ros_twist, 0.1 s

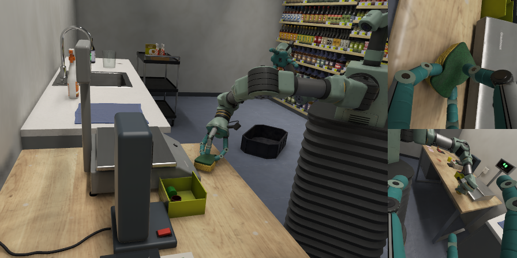R 408 -112 330, -19 96 -19, 98 18 -7, 142, tips 0 -82 147, 71 41 147, -71 41 147. L 475 455 43, -7 72 -69, -7 69 72, 38, tips 0 27 147, 23 -14 146, -23 -13 147. Camera 64 1412 513, 42 -84 -34, -88 -48 8

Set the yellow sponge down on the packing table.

right_twist: {linear: {x: 0.000, y: 0.000, z: 0.000}, angular: {x: 0.00, y: 0.00, z: 0.00}}
right_gripper: {position: 0.142}
right_thumb: {thumb_x: 0.000, thumb_y: 0.000, thumb_z: 0.000}
right_index: {index_x: 0.000, index_y: 0.000, index_z: 0.000}
right_middle: {middle_x: 0.000, middle_y: 0.000, middle_z: 0.000}
left_twist: {linear: {x: -0.001, y: 0.001, z: -0.005}, angular: {x: 0.00, y: 0.00, z: 0.00}}
left_gripper: {position: 0.023}
left_thumb: {thumb_x: 0.000, thumb_y: 0.000, thumb_z: 0.000}
left_index: {index_x: 0.000, index_y: 0.000, index_z: 0.000}
left_middle: {middle_x: 0.000, middle_y: 0.000, middle_z: 0.000}
